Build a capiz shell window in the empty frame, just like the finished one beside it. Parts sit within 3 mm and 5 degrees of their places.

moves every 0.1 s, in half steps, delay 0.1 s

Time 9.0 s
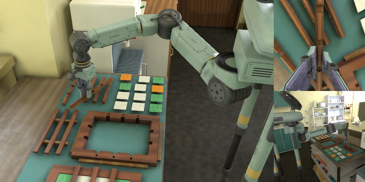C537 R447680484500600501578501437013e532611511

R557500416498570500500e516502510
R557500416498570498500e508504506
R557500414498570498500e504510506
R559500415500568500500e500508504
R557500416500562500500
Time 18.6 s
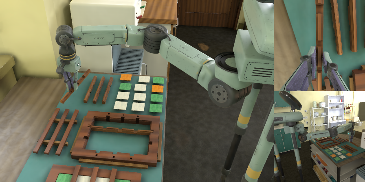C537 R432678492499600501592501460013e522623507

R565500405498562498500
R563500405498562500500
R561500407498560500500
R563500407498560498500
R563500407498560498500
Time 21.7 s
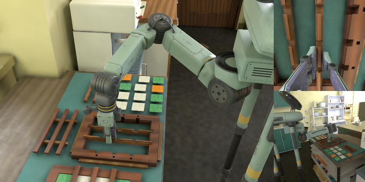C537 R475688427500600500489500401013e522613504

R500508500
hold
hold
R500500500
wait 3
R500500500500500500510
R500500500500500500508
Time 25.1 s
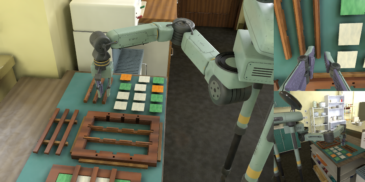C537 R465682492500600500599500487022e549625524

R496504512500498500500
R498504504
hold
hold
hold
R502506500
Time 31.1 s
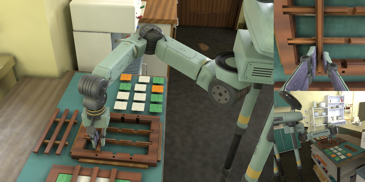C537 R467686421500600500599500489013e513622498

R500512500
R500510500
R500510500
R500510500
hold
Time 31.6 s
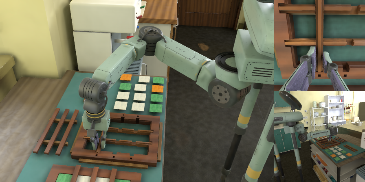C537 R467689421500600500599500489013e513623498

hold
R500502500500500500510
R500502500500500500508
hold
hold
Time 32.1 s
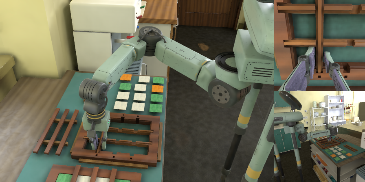C537 R467689421500600500599500489022e513624498

R500498500
R500492500
R500486500
R500478502
R498472504
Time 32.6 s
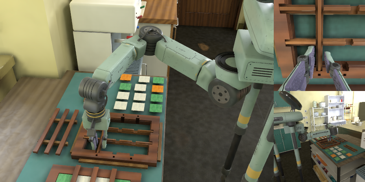C537 R467687421500600500599500489022e513623498

R496474516
R494480532
R489486560
R485494584
R483500600
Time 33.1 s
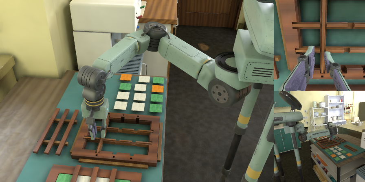C537 R465682433500600500599500489022e520621504

R483500606
R481500608
R481500612
R481502610
R481500612
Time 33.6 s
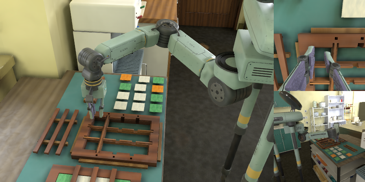C537 R460682459500600500599500489022e530622514

R481500612
R481500610
R483502602
R483502594
R487504574
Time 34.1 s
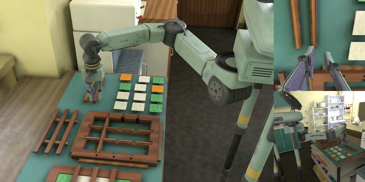C537 R455682487500600500599500489022e539624519

R492506546
R496506522
R500504508
R500502502
hold
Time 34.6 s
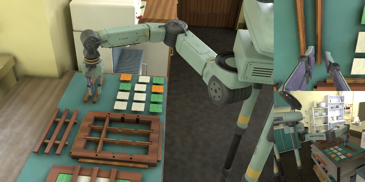C537 R454683497500600500599500489022e541625520

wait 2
R500506498
R500514498
R500520500
R500520500
R500520500
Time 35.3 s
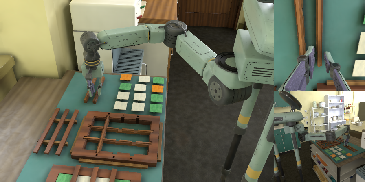C537 R454686496500600500599500489022e541626520

R500518500
R500514500
R500510500
hold
hold
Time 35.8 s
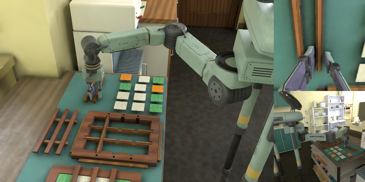C537 R454690496500600500599500489022e541628521

R500498500500500500479
hold
R500500500
hold
hold
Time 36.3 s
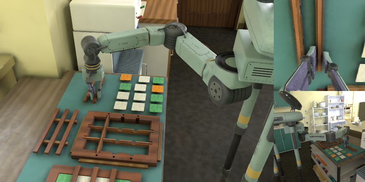C537 R454690496500600500599500489014e541628521

hold
hold
hold
R500492500
R500484500
R500472500
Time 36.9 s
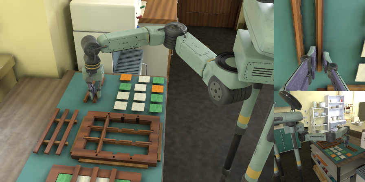C537 R454689496500600500599500489013e541628521

R500466500
R500462498
R502462492
R510470474
R518482454
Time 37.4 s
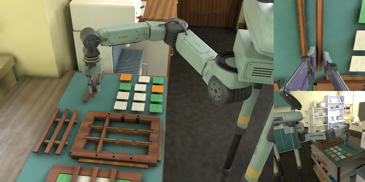C537 R454680495500600500599500489013e541624520

R525492430
R531496412e496500498
R535500402
R537502398
R537500398
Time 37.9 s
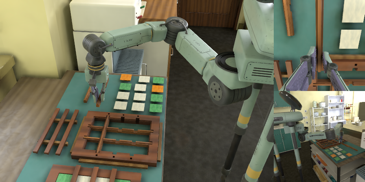C537 R463678471499600501599501489013e540621519

R539500396
R537500398
R537500398
R537500400
R537500398
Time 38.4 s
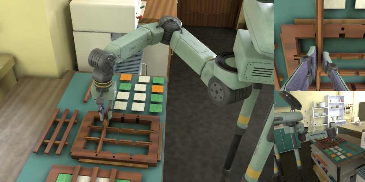C537 R473678444500600501599500489013e531618513

R537500396
R535502402
R531508418
R523512438
R514516464
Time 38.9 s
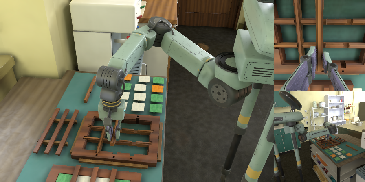C537 R481679422500600501599500489013e521616504

R506516484
R502512496
R500508498
hold
hold
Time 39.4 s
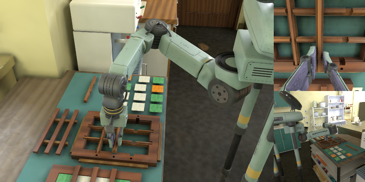C537 R482683419500600500599500489013e518617502

hold
R500502502
R500506502
R500508500
R500508500
R500508500
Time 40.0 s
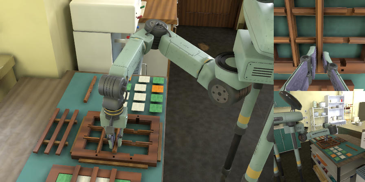C537 R482684419500600500599500489013e518618502

R500510500
R500510500
R500510500
R500512500
R500512500
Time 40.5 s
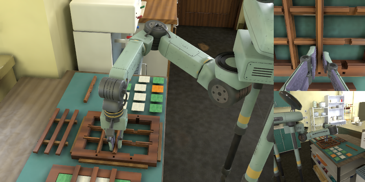C537 R482686419500600500599500489013e518619502

R500510500
R500510500
R500508500
R500504500
hold
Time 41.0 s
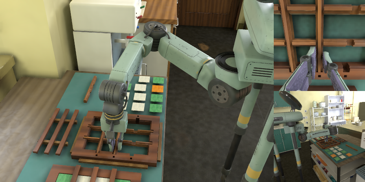C537 R482689419500600500599500489013e517620502

hold
R500500500
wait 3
R500500500500500500510
R500500500500500500508
hold
hold
R500498500
R500492500
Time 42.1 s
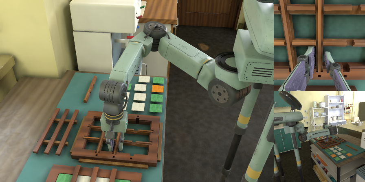C537 R482689419500600500599500489022e517620502

R500486500
R500478502
R496476508
R488476520
R480480538
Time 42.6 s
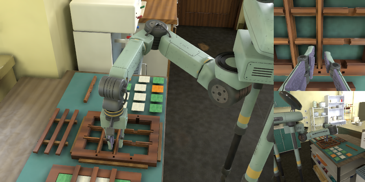C537 R482685420500600500599500489022e518618502

R469490564
R459496584
R453500594
R451500598
R451502600
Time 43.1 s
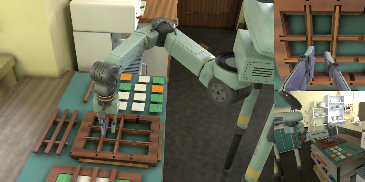C537 R472682439500600500599500489022e529620511

R451500602
R451500598
R451500598
R451500600
R453500598
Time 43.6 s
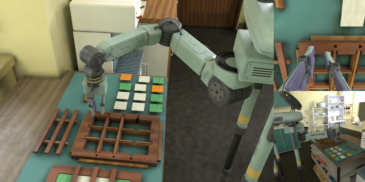C537 R460682464500600499599500489022e534622516

R451500600
R451502594
R453502592
R459504578
R474504554
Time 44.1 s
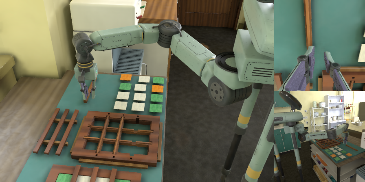C537 R447682491500600499599500489022e533625516

R484506534
R492506514
hold
hold
hold
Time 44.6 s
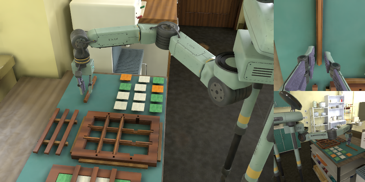C537 R443683498500600500599500489022e532625515

hold
R500506500
R500514500
R500520498
R500522498
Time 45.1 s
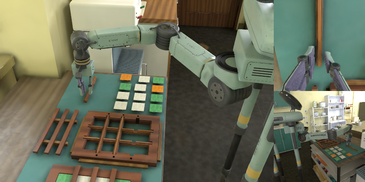C537 R443685498500600500599500489022e532626515

R500520500
R500518500
R500512500
R500508500
hold
